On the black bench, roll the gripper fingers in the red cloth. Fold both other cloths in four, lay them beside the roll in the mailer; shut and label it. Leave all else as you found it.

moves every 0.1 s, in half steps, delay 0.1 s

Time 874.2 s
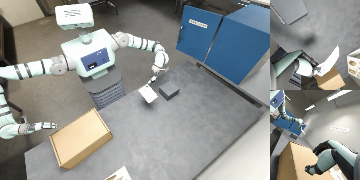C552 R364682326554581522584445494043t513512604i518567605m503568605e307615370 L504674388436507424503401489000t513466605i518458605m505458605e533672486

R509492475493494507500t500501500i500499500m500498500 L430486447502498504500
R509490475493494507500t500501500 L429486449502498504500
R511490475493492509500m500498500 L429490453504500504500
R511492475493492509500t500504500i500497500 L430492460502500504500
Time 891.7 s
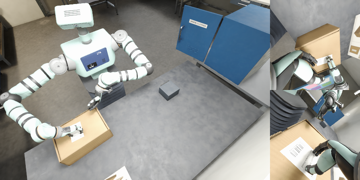C552 R395697322500600500590500545040t512513604i518566605m503565605e318640353 L418673354443497418518402491040t513487604i518435605m504435605e510661418

R494482513
R491488523
R491496525
R491502523
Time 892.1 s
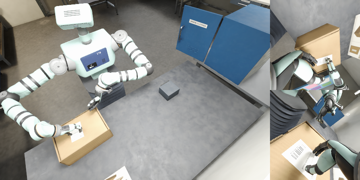C552 R393695325500600500590500545040t512513604i518566605m503566606e316637355 L418673354443497418518402491040t513487604i518435605m504435605e510661418

R494508515
R497510506
R500508502
R502504502
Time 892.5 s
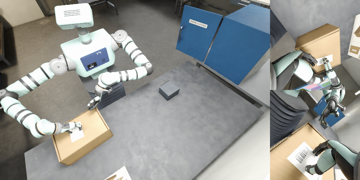C552 R392697327500600500589500545040t512513604i518566605m504566605e315638356 L418673354443497418518402491040t513487604i518435605m504435605e510661418

hold
R500502502
hold
hold
R500494502
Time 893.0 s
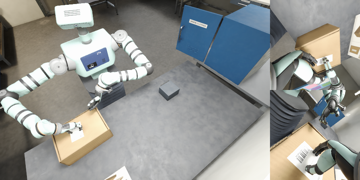C552 R392697327500600500589500545040t512513604i518566605m504565605e315638356 L418673354443497418518402491040t513487604i518435605m504435605e510661418

R500486504
R496482514
R491486523
R489496525
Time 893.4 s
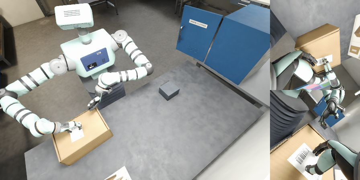C552 R391695329500600500589500545040t512513604i518566605m503566606e313635357 L418673354443497418518402491040t513487604i518435605m504435605e510661418

R491502523
R494506515
R497510506
R500508502
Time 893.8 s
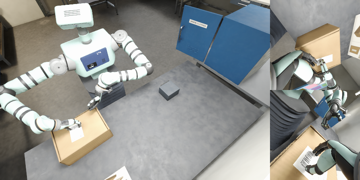C552 R389697332500600500589500545040t512513604i518566605m503566606e312634359 L418673354443497418518402491040t513487604i518435605m504435605e510661418

R502504502
hold
R500502502
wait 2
R500494502
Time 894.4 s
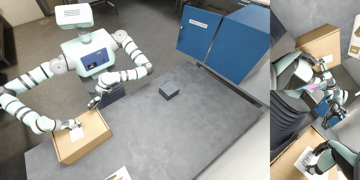C552 R390697332500600500589500545040t512513604i518566605m504565605e312634358 L418673354443497418518402491040t513487604i518435605m504435605e510661418

R498486504
R495482511
R493486521
R491496527
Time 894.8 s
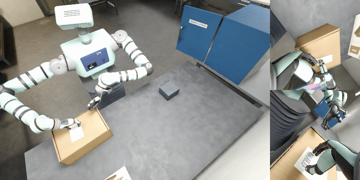C552 R389695334500600500590500545040t512513604i518566605m503566606e311631360 L418673354443497418518402491040t513487604i518435605m504435605e510661418

R489504525
R494508515
R499508506
R500508502
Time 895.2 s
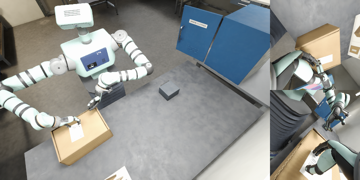C552 R387697337500600500589500545040t512513604i518566605m503566606e310630361 L418673354443497418518402491040t513487604i518435605m504435605e510661418

R500504502
R500502502
hold
hold
R500496502 L506496501502498504500t500501500i500499500m500499500
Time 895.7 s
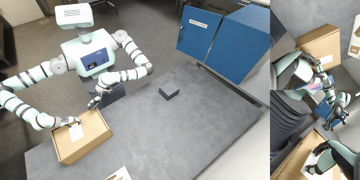C552 R387697337500600500589500545040t512513604i518566605m504566605e310630361 L418673354443497418518402491040t513487604i518435605m504435605e510661418

R500490502 L512494501503496508500t500503500i500497500m500497500
R500478502m500499500 L522492505504494515500
R500466504m500500499 L531488508506492519500
R498462504 L537486508507490523500t500503500i500497500m500497500
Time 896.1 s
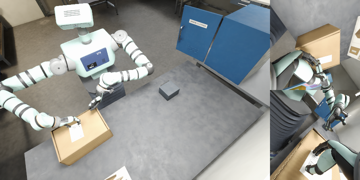C552 R387695337500600500589500545040t512513604i518566605m503566606e310628362 L421672354446495416527404489044t512489604i518432605m504432605e513664423

R494462499500502498500t500497500i500503500m500503500 L538486506509490525500
R487464494500506496500 L538488504509490525500t500505500i500495500m500495500
R479468491503508494500 L536488504507490523500t500502500i500498500m500498500
R477470489503510492500t500495500i500504500m500504500 L536486504507490523500t500505500i500495500m500495500
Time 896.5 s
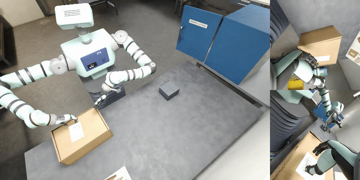C552 R385687336502600500591498542044t512511604i518568605m503568605e309621365 L430670355454492411545412485051t512492604i518429605m504428605e517670430

R475472489501512492500t500497500i500502500m500502500 L538486504509490525500t500502500i500498500m500498500
R473472491503512492500t500494500i500505500m500506500 L538486506509490525500t500506500i500495500m500495500
R475470491503510492500t500498500i500502500m500502500 L538486506507490525500t500502500i500498500m500498500
R475470489501510492500t500494500i500506500m500507500 L538486504507490525500t500506500i500495500m500495500
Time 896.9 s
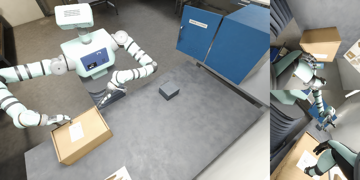C552 R379681333508600502594491534053t512507604i518572605m503572605e308611371 L438667355463491408562423483059t512497605i518425605m503425605e520675438

R475472489503512492500t500498500i500502500m500502500 L538486504509490523500t500502500i500498500m500498500e511514527
R473472489503512492500t501493500i500507500m500507500 L536486504509488523500t500506500i500494500m500494500e511512527
R473472489503510492500t501498500i500502500m500501500 L536486504509488523500t500503500i500497500m500497500
R475472489501510492500t500493500i500507500m500506500 L538486506509490525500t500506500i500495500m500494500
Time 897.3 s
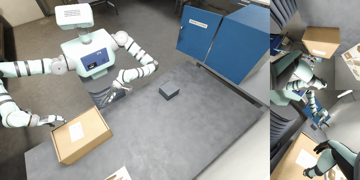C552 R375676330514599503595486526060t512503604i518576605m503576605e309606374 L446665355471491405574435484067t512500605i518421605m503421605e521677442

R475472491501510492500t500498500i500502500m500502500 L538486506507490525500t501503500i500498500m500497500
R475470491503510494500t500493500i500507500m500507500 L538486504507490523500t501505500i500495500m500495500
R475470489503510494500t500498500i500501500m500503500 L538486504507490523500i500497500
R475472489503510492500t500493499i500506499m500507500 L536486504507490523500t500504499i500496499m500495500
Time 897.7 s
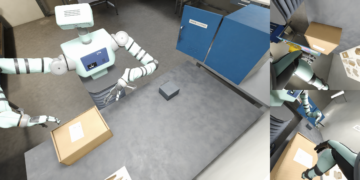C552 R368669327521598503596479517074t513496604i518584606m503582605e309601378 L455662356481494402587453486079t513507604i518414605m503415605e522681450

R477476491503510492500t500497500i500502500m500503500 L532486504507490523500m500497500
R483480494500508496500t500494499i500506499m500506500 L524490505506492517500t500503499i500498499m500497500
R490486499500504498500 L516494504503496510500
L508496503
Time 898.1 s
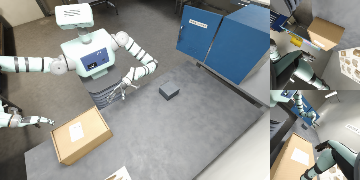C552 R364665324525597503596474511081t513491604i518588605m503588606e309599380 L462661357488497401594467490081t513510603i518414605m503411605e522684453

R500496502
hold
hold
hold
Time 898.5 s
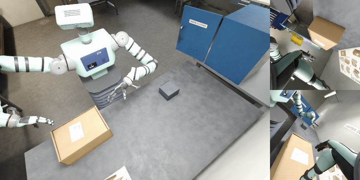C552 R364665324526597503596474510081t512489603i518589604m503590605e309599380 L462661356488497401594468490081t513511603i518414605m503411605e522684453

L502496504
hold
hold
hold
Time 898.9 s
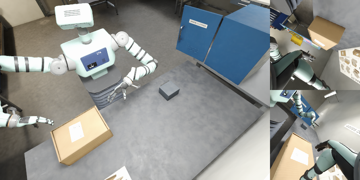C552 R364665324526597503596474511081t512489603i518589604m503590605e309599380 L462660357488497401594468490081t513511603i518414605m503411605e522684453

hold
hold
